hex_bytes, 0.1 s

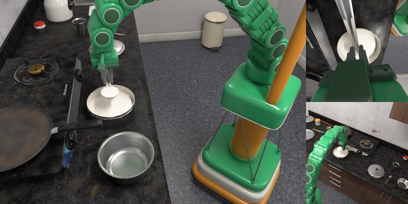R -178 614 790, -1 100 7, 97 -1 25, 16. Camera 750, 0 68 73, 100 0 0

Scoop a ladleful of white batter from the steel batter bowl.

800800800800800800FFF
